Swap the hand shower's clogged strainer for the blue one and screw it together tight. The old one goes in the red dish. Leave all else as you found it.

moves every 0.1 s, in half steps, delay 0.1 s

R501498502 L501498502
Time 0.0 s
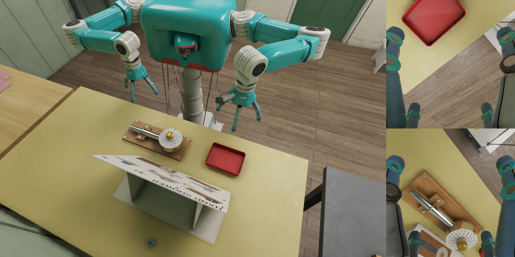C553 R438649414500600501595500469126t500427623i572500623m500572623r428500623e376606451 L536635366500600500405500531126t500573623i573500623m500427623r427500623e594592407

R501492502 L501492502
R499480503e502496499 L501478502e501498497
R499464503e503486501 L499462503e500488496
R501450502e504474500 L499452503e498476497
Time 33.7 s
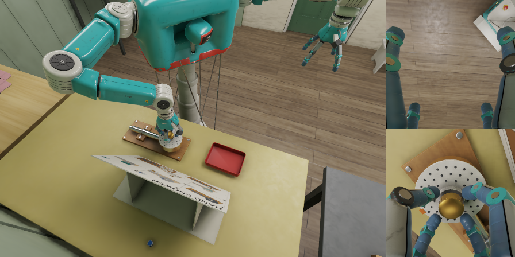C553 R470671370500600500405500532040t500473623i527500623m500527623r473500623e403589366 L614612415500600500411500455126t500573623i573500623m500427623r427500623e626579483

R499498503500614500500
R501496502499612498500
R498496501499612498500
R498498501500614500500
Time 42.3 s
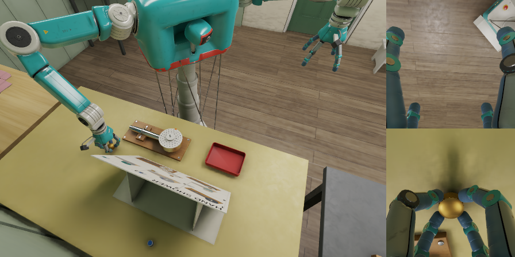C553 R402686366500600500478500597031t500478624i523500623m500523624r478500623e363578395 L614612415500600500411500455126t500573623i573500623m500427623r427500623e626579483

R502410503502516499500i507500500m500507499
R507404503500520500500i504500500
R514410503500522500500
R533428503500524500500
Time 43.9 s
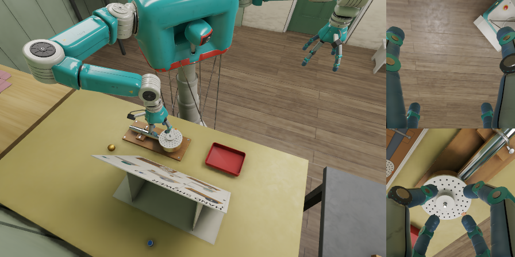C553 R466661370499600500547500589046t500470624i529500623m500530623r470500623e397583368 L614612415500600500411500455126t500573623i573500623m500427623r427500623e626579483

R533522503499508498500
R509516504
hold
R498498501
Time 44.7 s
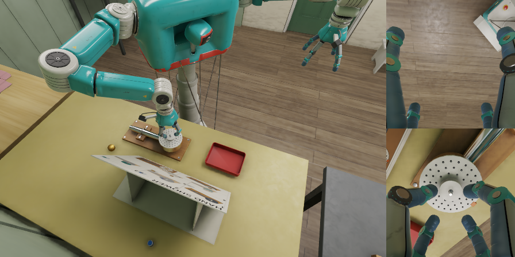C553 R470666370500600500550500587046t500470624i529500623m500530623r470500623e402587367 L614612415500600500411500455126t500573623i573500623m500427623r427500623e626579483

R497534499
R498538501t500505499i496500500m500496500r504500500
R498530501t500506499i495500500m500495500r505500500
R498518501t500506500m500495500r505500500
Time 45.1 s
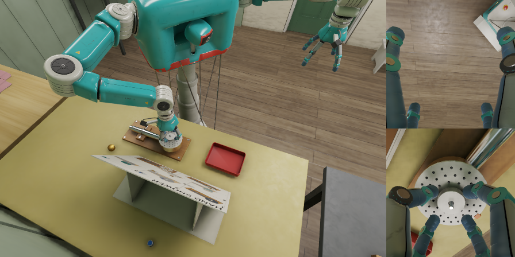C553 R470674370500600500550500587040t500474623i527500623m500527623r473500623e403592366 L614612415500600500411500455126t500573623i573500623m500427623r427500623e626579483

Rt500505500i495500500m500495500r505500500
Rt500504500i495500500m500495500r505500500
Rt500505500i495500500m500495500r505500500
Rt500502499i497500499m500496499r503500499
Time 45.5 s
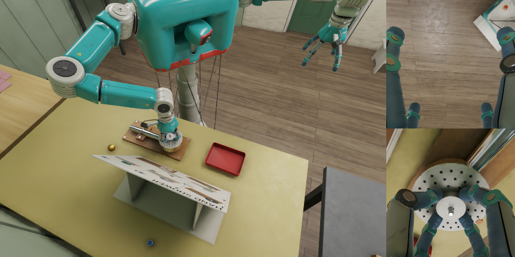C553 R470675370500600500550500587032t500478624i523500624m500524624r477500624e403592366 L614612415500600500411500455126t500573623i573500623m500427623r427500623e626579483

R501492502t500507496i489500495m500489495r511500495
R501484502t500512494i482500491m500481491r518500491
R498472501t500514493i481500490m500480490r520500490
R499462503t500513494r519500491
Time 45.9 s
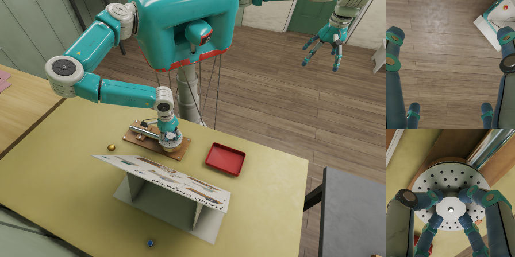C553 R470672370500600500550500587030t500479623i521500622m500522623r478500623e402591367 L614613415500600500411500455126t500573623i573500623m500427623r427500623e626579483

R499464503i482500491
R498472501
R498484501
hold
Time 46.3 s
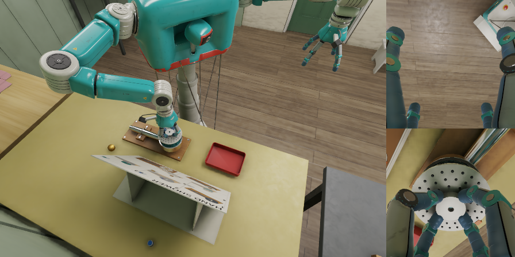C553 R470667370500600500550500587029t500479622i521500622m500522623r478500623e401588367 L614612415500600500411500455126t500573623i573500623m500427623r427500623e626579483

hold
R495482503
R487470506
R465476512e468476513
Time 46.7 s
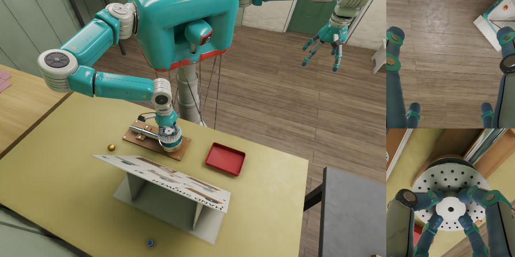C553 R469663370500600500550500587029t500479622i521500622m500522623r478500623e400586367 L614613415500600500411500455126t500573623i573500623m500427623r427500623e626579483

R441488519e446474523
R418494524
R404498528
R399502531
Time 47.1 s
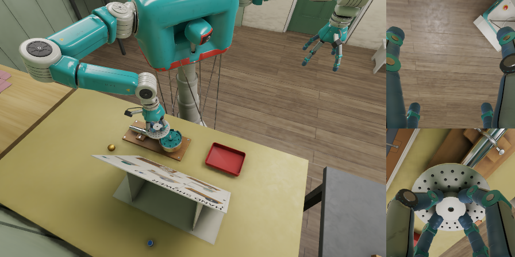C553 R452662375500600500550500587029t500479622i521500622m500522623r478500623e384580375 L614613415500600500411500455126t500573623i573500623m500427623r427500623e626579483

R399500531
R398500529
R398500529
R398500529501500502500
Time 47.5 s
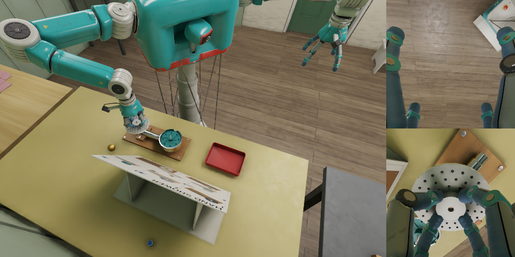C553 R429663381500600500550500587029t500479622i521500622m500522623r478500623e367574392 L614612415500600500411500455126t500573623i573500623m500427623r427500623e626579483

R401500530
R399502531
R398502529e463462602
R401502530
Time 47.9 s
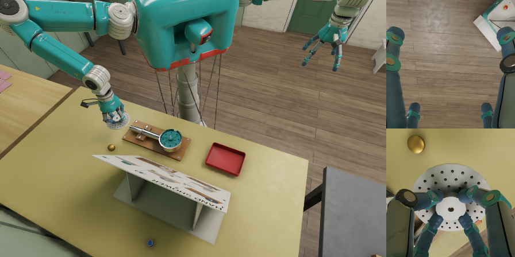C553 R407664387500600500550500587029t500479622i521500622m500522623r478500623e357564414 L614613415500600500411500455126t500573623i573500623m500427623r427500623e626579483

R408506527
R420522522
R440540517
R461562510
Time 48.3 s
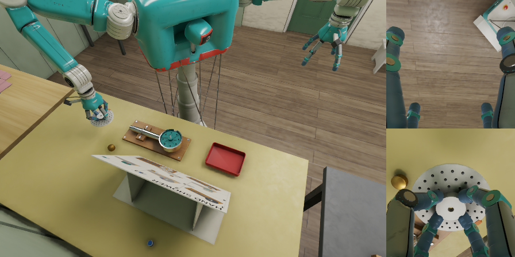C553 R390669392500600500550500587029t500479622i521500622m500522623r478500623e355560425 L614612415500600500411500455126t500573623i573500623m500427623r427500623e626579483

R482578505
R494578502
R498568501
R500546500
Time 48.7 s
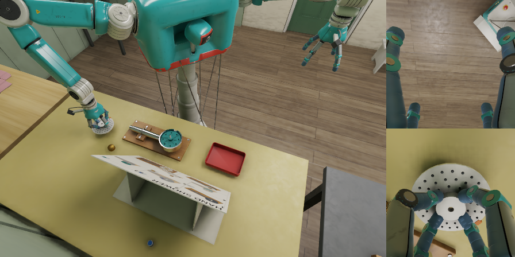C553 R387686393500600500550500587029t500479622i521500622m500522623r478500623e357568410 L614612415500600500411500455126t500573623i573500623m500427623r427500623e626579483

R500526500
hold
hold
hold
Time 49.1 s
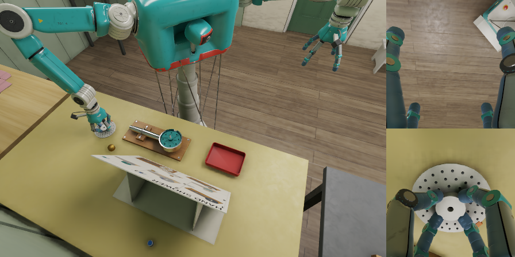C553 R387690393500600500550500587029t500479623i521500622m500521622r478500623e357571407 L614612415500600500411500455126t500573623i573500623m500427623r427500623e626579483

R500502500t500510496i486499495m500487495r514499494
Rt500504499i495500499m500495499r505500499
Rt500499500i501500500m500501500r499500500
R498500501t500498500i502500500m500502500r498500500
R498484501t500497500i503500500m500503501r497500500
R498460501t500502500i499500500m500499501r501500500
R501428502t500501500i499500500m500499501r501500500
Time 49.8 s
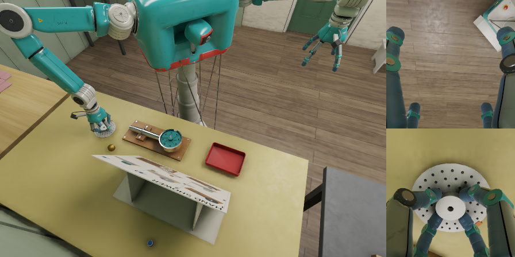C553 R387687393500600500550500587035t500476623i524500623m500524622r476500623e357568411 L614613415500600500411500455126t500573623i573500623m500427623r427500623e626579483

R502408503t500505498i494500498m500495498r506500498e485452585
R512406500t500499500i500500501m500500501r501500500e489462583
R526418496i501500501m500501501r499500501
R548442486t500498501r498500501
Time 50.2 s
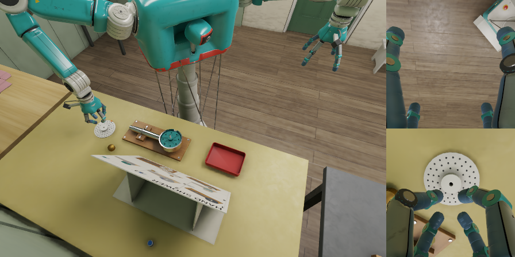C553 R389669393500600500550500587031t500478623i522500623m500522623r479500622e354560427 L614612416500600500411500455126t500573623i573500623m500427623r427500623e626579483

R565464480
R562482482
R549494488e497528466
R545498488501500497500e497536469
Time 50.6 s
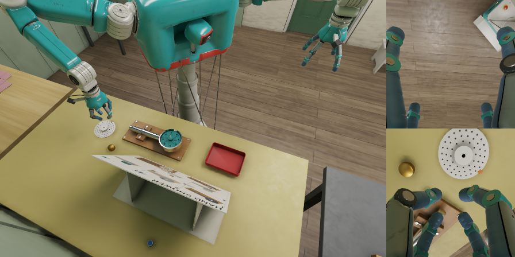C553 R402662389499600500550500587033t500477623i523500623m500523623r477500623e355564420 L614613415500600500411500455126t500573623i573500623m500427623r427500623e626579483

R543498489e506526461
R549498488e515514445
R573498480
R596496472
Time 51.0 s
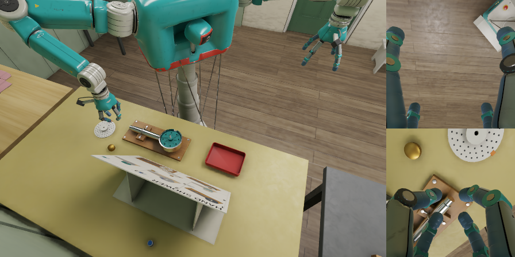C553 R413662386500600500550500587033t500477623i523500623m500523623r477500623e359567407 L614612415500600500411500455126t500573623i573500623m500427623r427500623e626579483

R605498471
R608498472
R606496473
R605496471
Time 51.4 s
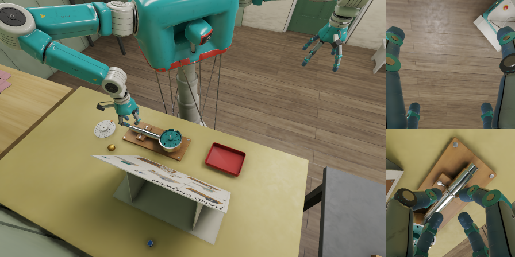C553 R436662380500600501550499587033t500477623i523500623m500523623r477500623e379567382 L614612415500600500411500455126t500573623i573500623m500427623r427500623e626579483

R605496471
R603498473e602500445
R600504475
R588510478
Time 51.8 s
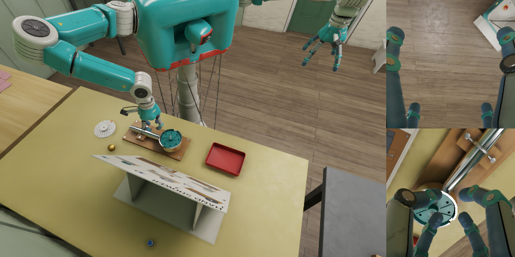C553 R459662373500600501550500587033t500477623i523500623m500523623r477500623e401568369 L614613415500600500411500455126t500573623i573500623m500427623r427500623e626579483

R557520485
R528524492
R508514497
hold
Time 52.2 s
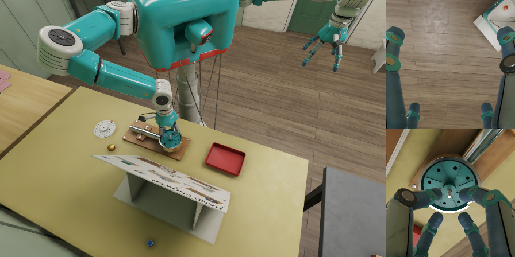C553 R470667370500600501550499587033t500477623i523500623m500523623r477500623e410572366 L614612415500600500411500455126t500573623i573500623m500427623r427500623e626579483

R498498501
hold
hold
R498500501
